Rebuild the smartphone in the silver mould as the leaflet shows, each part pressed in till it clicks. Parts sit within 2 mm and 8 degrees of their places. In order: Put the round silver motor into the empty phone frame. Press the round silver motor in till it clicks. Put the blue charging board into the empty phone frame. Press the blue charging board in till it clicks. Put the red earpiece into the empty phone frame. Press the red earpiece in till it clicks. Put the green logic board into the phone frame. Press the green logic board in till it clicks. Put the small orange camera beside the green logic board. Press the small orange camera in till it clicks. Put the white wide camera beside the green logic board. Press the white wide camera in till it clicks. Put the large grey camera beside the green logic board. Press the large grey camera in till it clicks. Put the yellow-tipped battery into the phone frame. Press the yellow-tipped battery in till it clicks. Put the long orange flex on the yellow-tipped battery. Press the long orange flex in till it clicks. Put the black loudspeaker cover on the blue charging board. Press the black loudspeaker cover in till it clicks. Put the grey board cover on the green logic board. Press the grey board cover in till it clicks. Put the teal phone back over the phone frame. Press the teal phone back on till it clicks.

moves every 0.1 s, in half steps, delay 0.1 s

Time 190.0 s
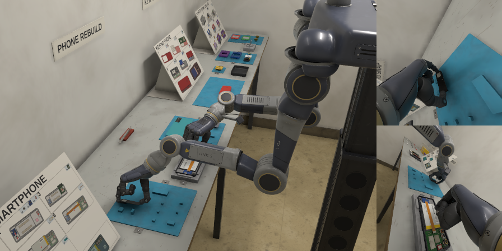C530 R511703545469590469437456436000t521544580i518548625m506544575r490540566l478538560e617671568 L463713490490596474596503474039t515487612i515409625m506456569r490459561l478460555e566671472

L519500511540504491500
L516500512540504491500
L515500511534504492500
L511500509524502495500
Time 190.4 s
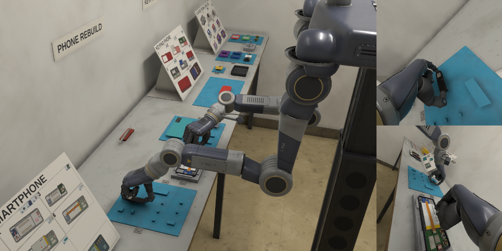C530 R511703545469590469437456436000t521544580i518548625m506544575r490540566l478538560e617671568 L466714494496600501596504472039t515487612i515409625m506456569r490459561l478460555e569671471

L507502508513502498500
L504502505
L503500502
hold
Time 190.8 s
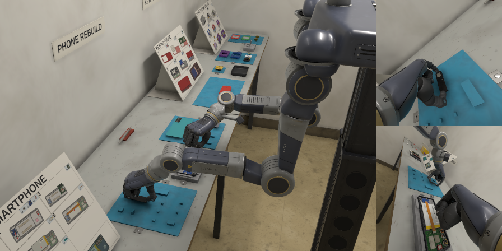C530 R511703545469590469437456436000t521544580i518548625m506544575r490540566l478538560e617671568 L467714495497600505596505472039t515487612i515409625m506456569r490459561l478460555e570671471

L502500501
hold
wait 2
Lt500499500i500502501
L500498500t499500500i500501500
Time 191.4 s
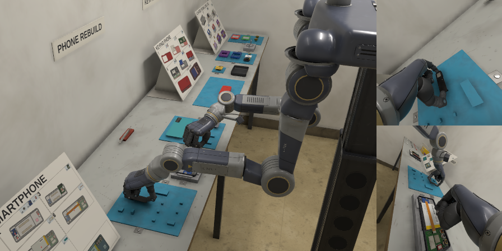C530 R511703545469590469437456436000t521544580i518548625m506544575r490540566l478538560e617671568 L467714495497600505596505472039t515487612i515409625m506456569r490459561l478460555e570671471

Lt500502502i500499500
Lt500502504i500497500
Lt500503507i500496500
Lt500507509i500497500m500500502r500500502l500500501
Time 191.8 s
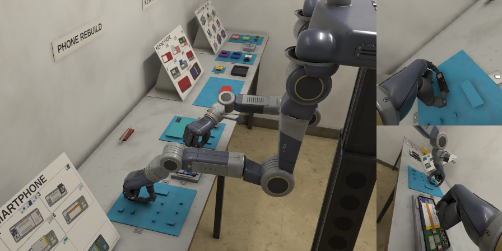C530 R511703545469590469437456436000t521544580i518548625m506544575r490540566l478538560e617671568 L467714495497600505596505472043t515489617i515406625m506456569r490459561l478460555e569671471

Lt498508507i500501500m500500504l500500502
Lt501506504m500500504r500500502
L504500500501500498500t501506501m500500503r500500502l500500502
Lt502508500r500500502
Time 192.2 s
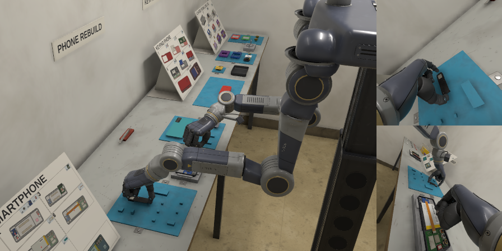C530 R511703545469590469437456436000t521544580i518548625m506544575r490540566l478538560e617671568 L467714495496600505596505472048t515494624i515406625m506456573r490459563l478460557e569671471

L503502499t501507500m500500501r500500502
Lt500505500
Lt500504500r500501501l501501501
L503500499
L501500498t500503499r500500501
hold
L500498500t499501499
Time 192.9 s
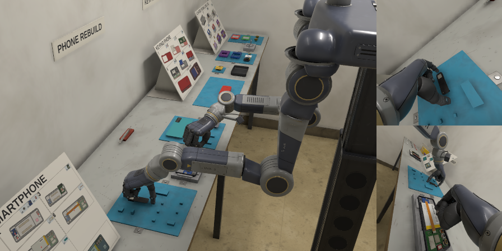C530 R511703545469590469437456436000t521544580i518548625m506544575r490540566l478538560e617671568 L467714495497600505596504472057t516503624i515406625m506456574r490460566l479461559e569671471

Lt499500500
Lt499498500
Lt500497500
hold
L503496499
L503492499
L502488501
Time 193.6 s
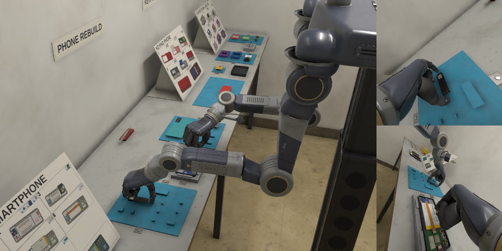C530 R511703545469590469437456436000t521544580i518548625m506544575r490540566l478538560e617671568 L467713495497600505596504472054t515500624i515406625m506456574r490460566l479461559e569671471

L502486501
L502488501
hold
hold
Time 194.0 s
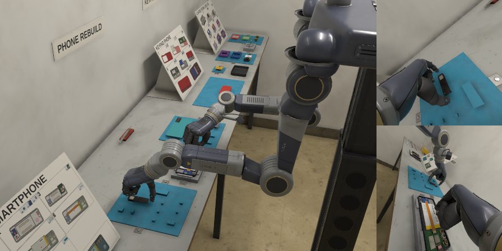C530 R511703545469590469437456436000t521544580i518548625m506544575r490540566l478538560e617671568 L467711496497600505596504472054t515500624i515406625m506456574r490460566l479461559e568671471

hold
R506486513496500502500 L501498498499510502500t500494497i500508493
R514474531492500507500 L500498500499520502500t501488490i500513485
R526470559485500514500 L500498500500534500500t500486484i501513484
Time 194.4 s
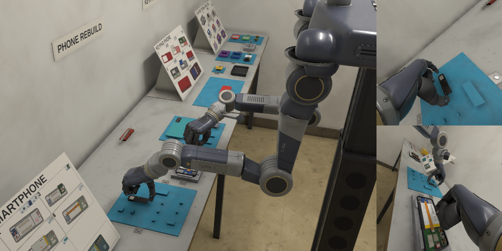C530 R513699550465587465439450438000t521544580i518548625m506544575r490540566l478538560e618671567 L466711496497600505592505461037t516490617i515419614m506456574r490460566l479461559e568671471

R536474583479498520500 L499496502498548499500t500489487i501510490
R540486599474498525500 L497494501499558502500t501489492i502510496
R539498601474500525500 L496496502499562502500t500493498i500503500
R531502578479500520500 L496498502497562501500t500497498i500502499m500500499r500500498l500500499
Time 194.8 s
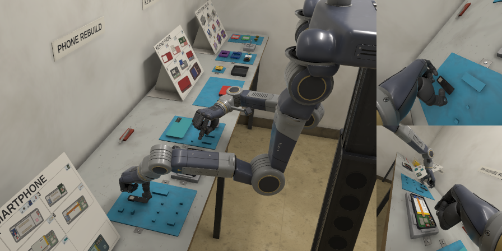C530 R521696570451572450450430449000t521544580i518548625m506544575r490540566l478538560e616671565 L466711496499600505566504425021t516478607i517428608m506456574r490460566l479461559e559669470

R521500551486500513500 L497496501500560500500t500500499i500503500m500500501r501500500l501500500
R511500525494500506500 L500496500500560500500t501499500m500500501r500500501
L500496500499562502500r500500501l500500501
L497496501499562502500t500499500
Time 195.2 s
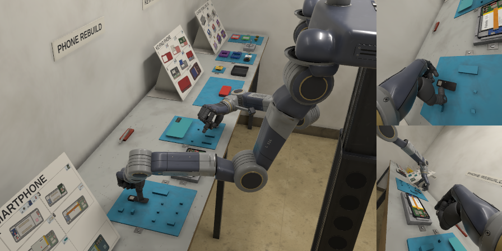C530 R523696575448567447453426452000t521544580i518548625m506544575r490540566l478538560e613671565 L465710496500600504530504405019t517477607i517431608m506456575r490460566l479461559e545664468

L497496501499560502500t500498499i501503499m500500497r500500498l500500498
L499496502499558502500t499500500i500501500m500500499r500500499l501500500
L499496502499554502500t500498500i500502499m500500498r500500498l501500499
L500496500499540502500i499499500m500500502r500500501l500500501
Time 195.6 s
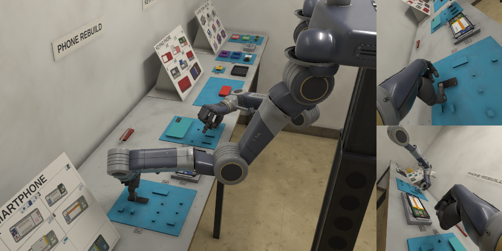C530 R522696575448567447453426452000t521544580i518548625m506544575r490540566l478538560e613671565 L464710497501600503482503402016t517476606i517433607m506456573r490460565l479461559e532656467

L500496500500524500500i500499500
L502498501500512500500
hold
hold
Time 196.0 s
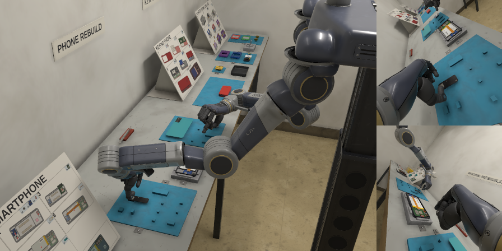C530 R523696575448567447453426452000t521544580i518548625m506544575r490540566l478538560e613671565 L464709497501600503474503403015t517474606i517432607m506456575r490460566l479461559e528653467

L503498499
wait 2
L503506499
L503514499
L502522501
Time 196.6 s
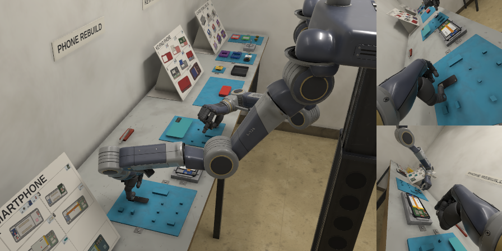C530 R523696575448567447453426452000t521544580i518548625m506544575r490540566l478538560e613671565 L464711497501600503474503403015t517474606i517432607m506456575r490460566l479461559e528653467

L502526501
L503524499
L503520499
L503514499
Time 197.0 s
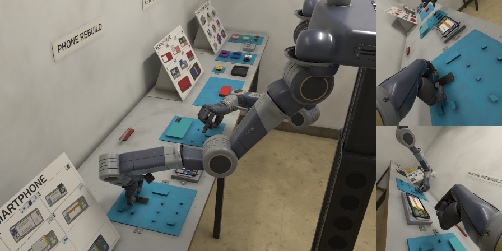C530 R523696575448567447453426452000t521544580i518548625m506544575r490540566l478538560e613671565 L464717497501600503474503403015t517474606i517432607m506456575r490460566l479461559e527652467

L503506499502500501500
hold
hold
Lt500496500i500504500
hold
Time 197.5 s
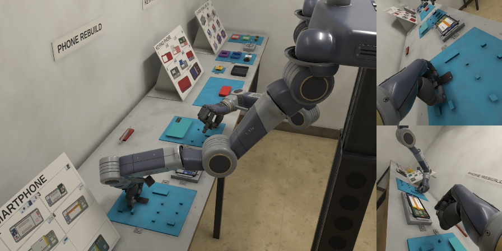C530 R523696575448567447453426452000t521544580i518548625m506544575r490540566l478538560e613671565 L464718497501600504474504403014t517474606i517433607m506456575r490460566l479461559e527652467

Lt501496500i501505500
Li501505500
Lt500498500i500505500
Lt500501499i500501499m500500499
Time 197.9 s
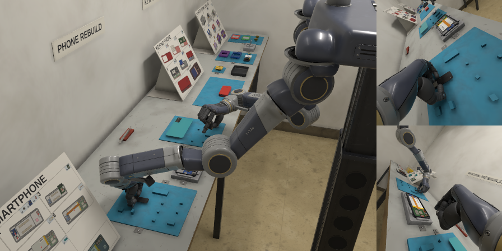C530 R523696575448567447453426452000t521544580i518548625m506544575r490540566l478538560e613671565 L464718497501600504474504403009t518471606i518437608m506456575r490460566l479461559e527652467

Lt500501499m500500498r500500498l500500499
Lm500500497l500500498
Lt500498500i500502500r500500498
hold
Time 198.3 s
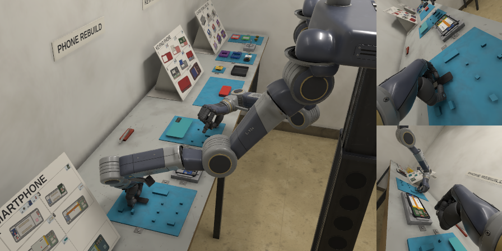C530 R522696575448567447453426452000t521544580i518548625m506544575r490540566l478538560e613671565 L464718497501600504474504403010t517471606i518437607m506456572r490460564l478461558e527652467

L502498501t500499500m500500499
Lr500499499
Ll501500499
Lr500500499
L503498499
L503496499
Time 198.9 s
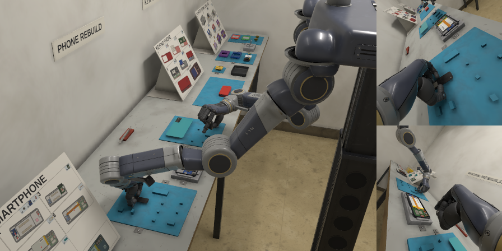C530 R523696575448567447453426452000t521544580i518548625m506544575r490540566l478538560e613671565 L464718497501600504474504403009t518471606i518437608m506456571r490459563l479461557e527652467

L503492499
L502486501
L507476504
L516466512
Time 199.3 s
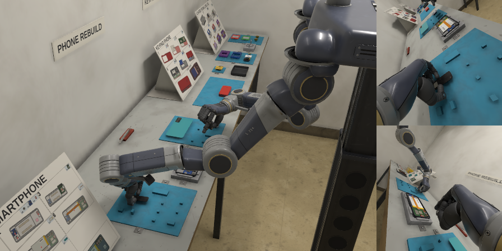C530 R522696575448567447453426452000t521544580i518548625m506544575r490540566l478538560e613671565 L464716497501600504474504403009t518471606i518437608m506456571r490459562l479461557e528653467

L533464526
L551466543
L567476559
L578488570500502500500
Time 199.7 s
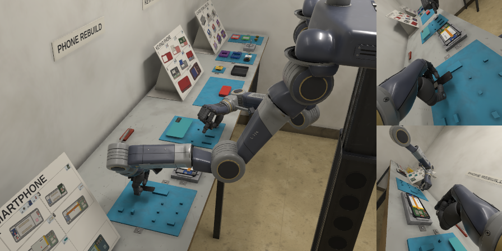C530 R523696575448567447453426452000t521544580i518548625m506544575r490540566l478538560e613671565 L475708506500600504474504403009t518471606i518437608m506456571r490459562l479461557e539661470

L583496573
L584498574501502498500
L582502570501502498500
L576506564
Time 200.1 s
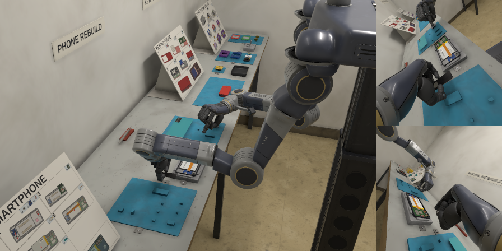C530 R523696575448567447453426452000t521544580i518548625m506544575r490540566l478538560e613671565 L493707522501600503473503404009t518471606i518437608m506456571r490459562l479461557e553667472

L561510551
L544516537500502500500
L525516521
L511510509
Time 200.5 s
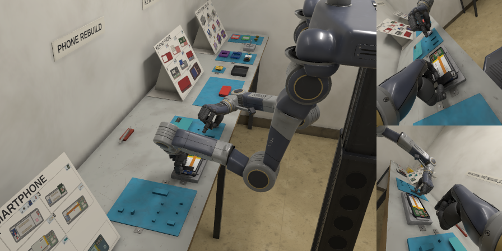C530 R523696575448567447453426452000t521544580i518548625m506544575r490540566l478538560e613671565 L503710531501600503472503404009t518471606i518437608m506456571r490459562l479461557e559669473

L504506500503500499500
hold
R503498499
hold
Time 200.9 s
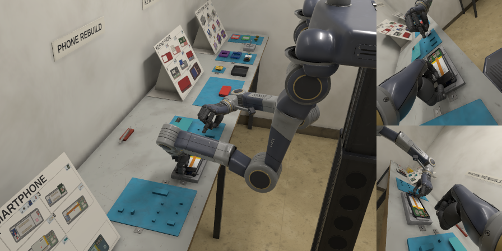C530 R523696575448567447453426452000t521544580i518548625m506544575r490540566l478538560e613671565 L504711531501600504472504404009t518471606i518437608m506456571r490459562l479461557e560669473

hold
hold
L500500500502502504500
L501504498505502507500
L503506499505502507500
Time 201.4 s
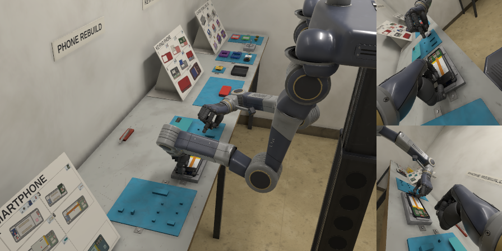C530 R523696575448567447453426452000t521544580i518548625m506544575r490540566l478538560e613671565 L503712532499600506471505405009t518471606i518437608m506456571r490459562l479461557e561670472

L503506499505502507500
L503504499
L501502498501500503500
L500502500
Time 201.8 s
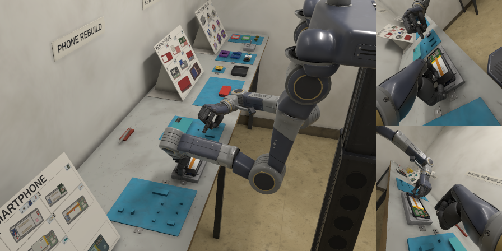C530 R523696575448567447453426452000t521544580i518548625m506544575r490540566l478538560e613671565 L503713532495600508470506405009t518471606i518437608m506456571r490459562l479461557e563670472

hold
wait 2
Li500501499
L502498497i500501500
Lt500502500i500498500
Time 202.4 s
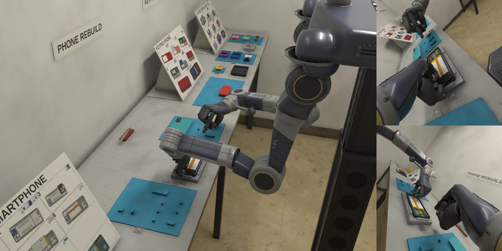C530 R523696575448567447453426452000t521544580i518548625m506544575r490540566l478538560e613671565 L503713532495600508470506405009t518471606i518437608m506456571r490459562l479461557e563670472

Lt500503500i500497500
Lt499505501i499495500
Lt499502500i499496500m500500501r500500501l500500501
Lm500500502r500500502l500500502
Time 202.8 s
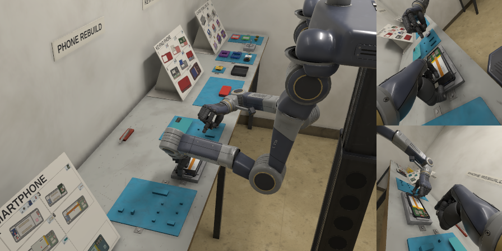C530 R523696575448567447453426452000t521544580i518548625m506544575r490540566l478538560e613671565 L503713531495600508470506405016t517475607i517432608m506456571r490460563l479461557e563670472

Lm500500503
Lr500500502l500500502
hold
Lr500500501
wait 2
L501496498
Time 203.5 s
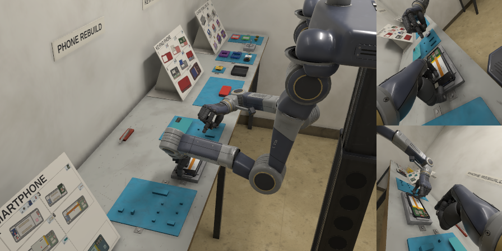C530 R523696575448567447453426452000t521544580i518548625m506544575r490540566l478538560e613671565 L503713531495600508470506405016t517475606i517431608m506457574r490459566l479461559e563670472

L501492498
L500482500
L502470501
L503462499
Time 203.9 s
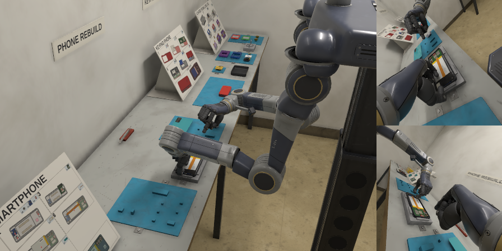C530 R523696575448567447453426452000t521544580i518548625m506544575r490540566l478538560e613671565 L503708532495600508470506405016t517475606i517431608m506457574r490459566l479461559e562670472

L503460499
L501466498
L501478498
L501490498
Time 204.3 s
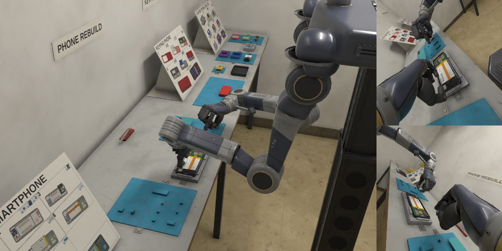C530 R523696575448567447453426452000t521544580i518548625m506544575r490540566l478538560e613671565 L503702531495600508470506405016t517475606i517431608m506457574r490459566l479461559e561670472

hold
L503498499
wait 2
Lt501500500
Lt513493503i500492503m500500506r500500502
Lt536476500i500466509m498490532r500502515l501502505
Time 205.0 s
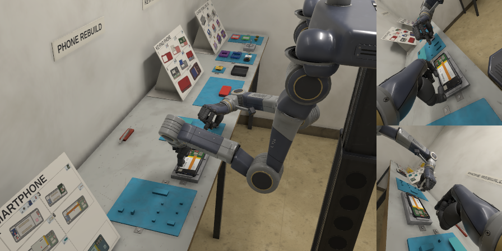C530 R523696575448567447453426452000t521544580i518548625m506544575r490540566l478538560e613671565 L503702531495600508470506405016t518475606i517431608m506457574r490460566l479461559e561670472

Lt546458489i502441499m497447551r496477547l497493528
Lt534446475i509441486m498403527r493426547l487458544
Lt507445467i508467485m500405492r492397510l478424523
Lt490461474i507488491r496423483l485427495
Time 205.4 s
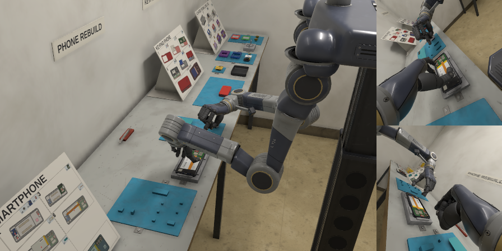C530 R523696575448567447453426452000t521544580i518548625m506544575r490540566l478538560e613671565 L503702531495600508470506405037t570425592i522366606m503381624r484411621l468438602e561670472

Lt490482486i503494494m501489492r500476487l495468489
Lt495499501i498506506m500509506r501499499l500492493
Lt497515512i491537524m499545520r501521513l501507504
Lt488529516i491571528m500587500r504570510l507539511
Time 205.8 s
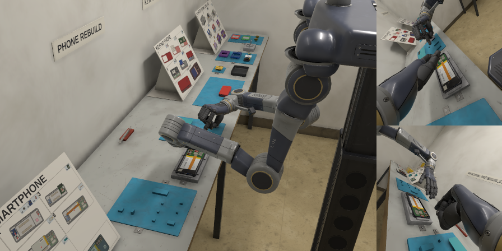C530 R523696575448567447453426452000t521544580i518548625m506544575r490540566l478538560e613671565 L503702531495600508470506405022t560399575i524364605m504359613r483364605l459385592e561670472

Lt476540509i496576514m502588463r507592475l515571492
Lt469542496i500554500m503553454r506568450l515563465
Lt477529493i501526496r503524456l518529459
Lt486517497l506505477
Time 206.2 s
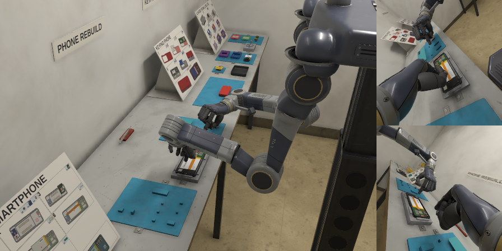C530 R523696575448567447453426452000t521544580i518548625m506544575r490540566l478538560e613671565 L503702531495600508470506405000t531445585i517447626m506456582r490460577l477460574e561670472

Lt494506497m500501494r500500494
Lt497502499m500500495l500500497
Rt499500508i498509502 Lt499501498
Rt498492529i497528504
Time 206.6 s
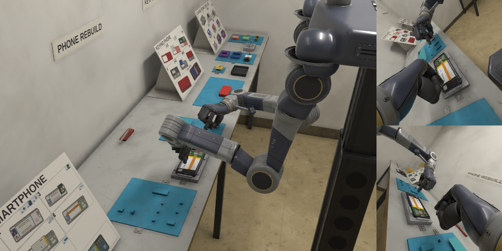C530 R523696575448567447453426452000t521544582i517549625m506544575r490540566l478538560e613671565 L503702531495600508470506405000t521455581i518452625m506457575r490460566l478461560e561670472

Rt495468542i497546502l501501499
Rt495450532i499546498
Rt497456513i501533495
Rt499473500i501517496
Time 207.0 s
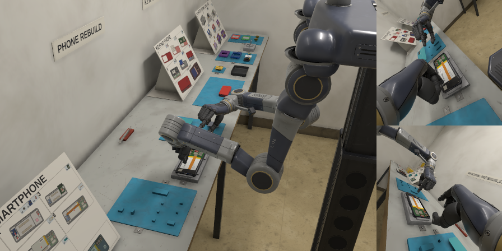C530 R523696575448567447453426452057t516499625i515598626m506544575r490540566l478539559e613671565 L503702531495600508470506405000t521456580i518452625m506457574r490460566l478461560e561670472

hold
hold
hold
R503502518513492489500t500508501i500496501 L501500498506494497500
